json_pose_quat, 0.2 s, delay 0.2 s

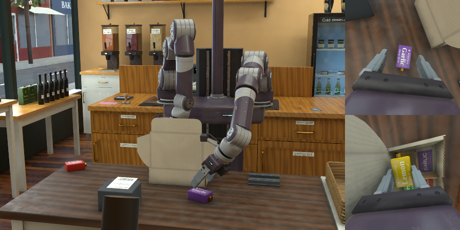R 327 -145 104, 20 -25 -95, -98 -1 -20, 48. L 515 21 81, -27 -57 -77, -90 44 -1, 80. Base. Camera 1959 244 593, -96 -22 -19, -22 98 -1
{"right": {"position": [0.327, -0.145, 0.104], "rotation": [0.018, 0.691, -0.705, 0.161], "gripper": 0.048}, "left": {"position": [0.515, 0.021, 0.081], "rotation": [0.283, 0.495, -0.801, 0.182], "gripper": 0.080}, "base": [0.000, 0.000, 0.000]}

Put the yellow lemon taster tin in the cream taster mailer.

{"right": {"position": [0.328, -0.150, 0.072], "rotation": [0.016, 0.690, -0.706, 0.160], "gripper": 0.041}}
